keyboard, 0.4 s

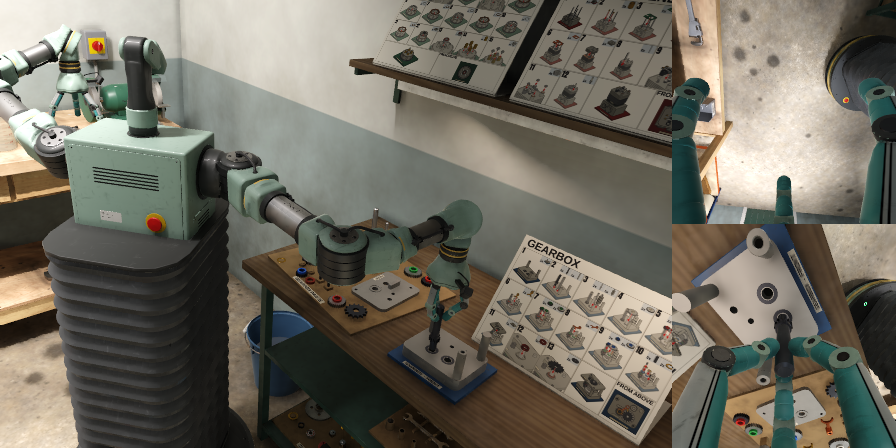R 297 696 996, -1 100 0, -95 -1 30, 11, tips 0 -14 146, 12 7 147, -12 7 147. L -777 521 1657, 0 100 0, 99 0 -15, 142, tips 0 82 147, 71 -41 147, -71 -41 147. Base. Camera 842, 4 44 90, 100 -9 0

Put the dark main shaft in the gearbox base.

R> f19 x11
